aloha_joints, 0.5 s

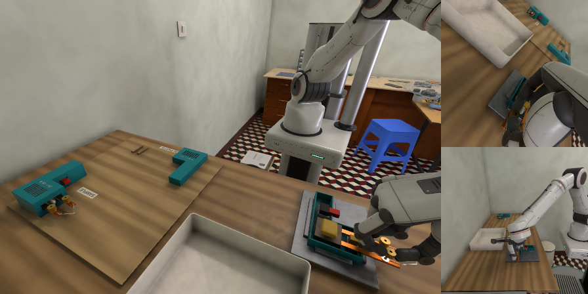R joints -45 35 87 -61 96 102, 549 304 53, 0 0 -100, 27 -96 0, 2, tips 25 49 155, 26 81 156, 9 64 89, -15 61 79, -31 59 72. Torso joints 479. Base. Camera 925 174 433, -71 -48 -51, -57 82 0
[-0.779, 0.611, 1.512, -1.072, 1.673, 1.782, 0.02, 0.025, 0.049, 0.155, 0.026, 0.081, 0.156, 0.009, 0.064, 0.089, -0.015, 0.061, 0.079, -0.031, 0.059, 0.072, 0.479, 0.000, 0.000, 0.000]

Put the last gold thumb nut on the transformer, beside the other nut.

[-0.780, 0.622, 1.521, -1.065, 1.651, 1.802, 0.00, 0.025, 0.053, 0.153, 0.027, 0.076, 0.154, 0.009, 0.063, 0.090, -0.015, 0.061, 0.079, -0.030, 0.058, 0.073, 0.479, 0.000, 0.000, 0.000]
